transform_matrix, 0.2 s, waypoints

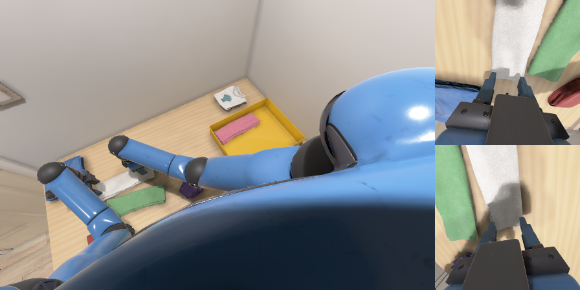R 481 187 67, 0 5 -100, 100 2 0, 52. L 472 398 68, -1 0 -100, -100 -3 1, 49. Base. Camera 87 -27 831, 40 -19 -89, -43 -90 0
right matrix: -0.020 1.000 0.003 0.481 0.999 0.020 0.051 0.187 0.051 0.004 -0.999 0.067; gripper: 0.052
left matrix: 0.033 -0.999 -0.006 0.472 -0.999 -0.033 0.005 0.398 -0.005 0.005 -1.000 0.068; gripper: 0.049
base: 0.000 0.000 0.000

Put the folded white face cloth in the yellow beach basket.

right matrix: -0.021 1.000 0.003 0.481 0.999 0.020 0.041 0.187 0.041 0.004 -0.999 0.060
left matrix: 0.034 -0.999 -0.006 0.471 -0.999 -0.034 0.005 0.397 -0.005 0.006 -1.000 0.061
